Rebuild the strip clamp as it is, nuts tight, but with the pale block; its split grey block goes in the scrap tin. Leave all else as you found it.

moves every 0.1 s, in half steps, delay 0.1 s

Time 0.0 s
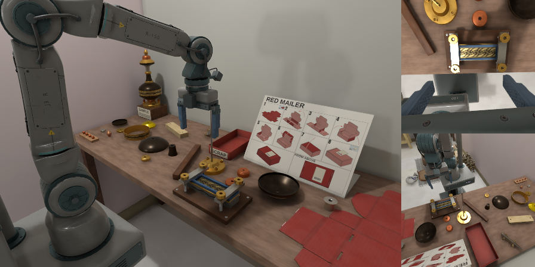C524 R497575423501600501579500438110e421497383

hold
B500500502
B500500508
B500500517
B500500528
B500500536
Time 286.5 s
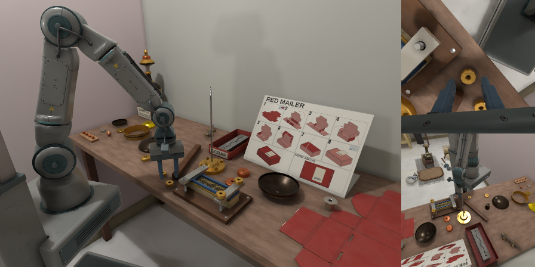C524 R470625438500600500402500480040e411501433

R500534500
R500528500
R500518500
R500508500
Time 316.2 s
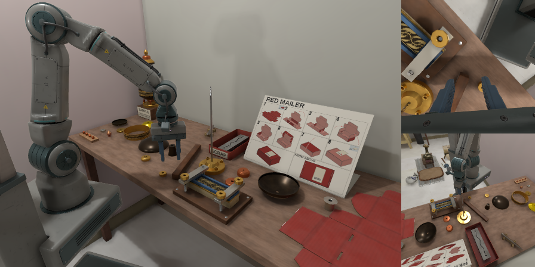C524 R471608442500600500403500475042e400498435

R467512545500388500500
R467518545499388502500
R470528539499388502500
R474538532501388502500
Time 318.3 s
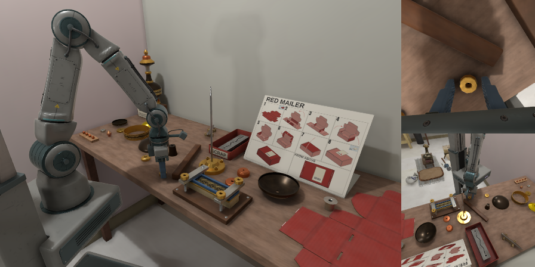C524 R461631455500600500523500403042e409503446

R500500500502500501500
hold
R502500501500500500460
R500500500500500500460
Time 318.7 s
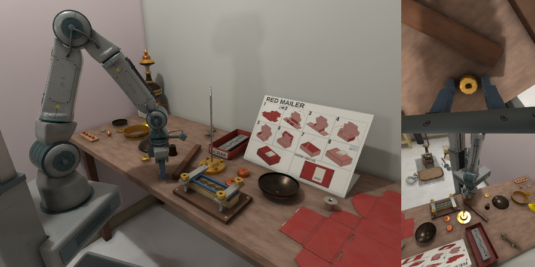C524 R461632455500600500523500403042e409503446

R500500500500500500470
hold
hold
hold
R500480500
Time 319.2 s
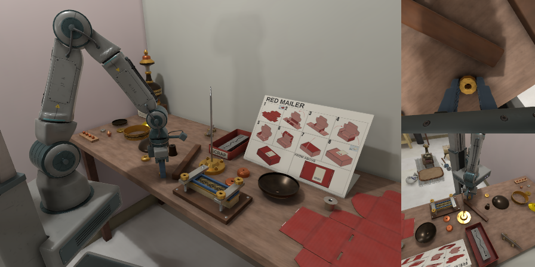C524 R461632455500600500523500403026e409503446

R500460500
R500436500500494500500
R502426499500482500500
R507426498500450500500
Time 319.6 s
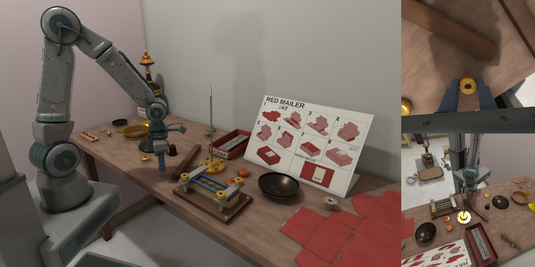C524 R461625455500600500524500403026e404500442

R512434495500416500500
R525444493500398500500
R535450487500394500500
R546462484499392502500
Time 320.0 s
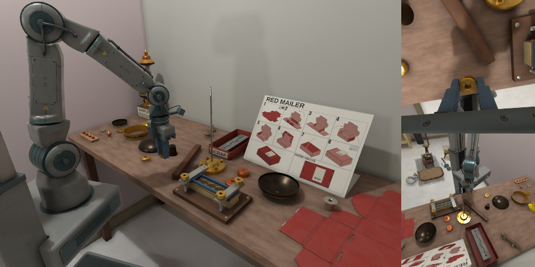C524 R464610454500600500574500432026e398498432

R553472482500392500500
R557484481500392500500
R560490478502392501500
R562494478500392500500
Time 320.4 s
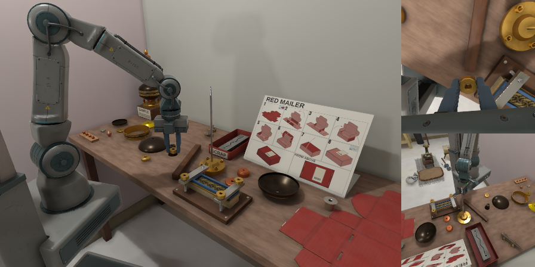C524 R475605450500600500600500501026e402499434

R562498478500392500500
R560500478501390498500
R560500478502390501500
R560500480502392501500
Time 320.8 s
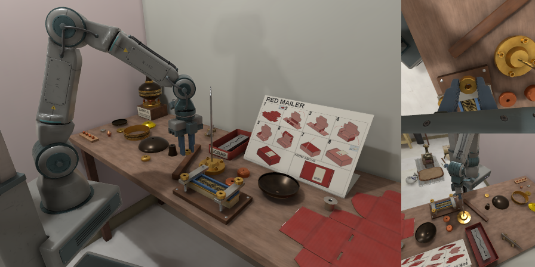C524 R488604446500600500572500569026e411501437

R557500481502398501500
R544500483501420498500
R530500488501444498500
R519500493501462498500e517504478
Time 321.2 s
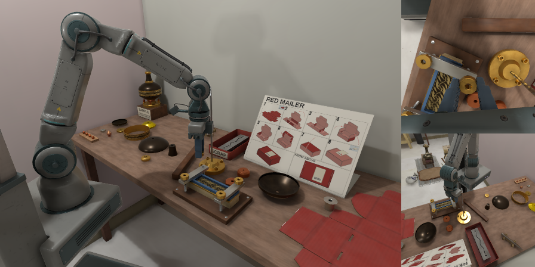C524 R497605442499600500522500597026e420504437

R511500497500478500500e513502477
hold
hold
hold
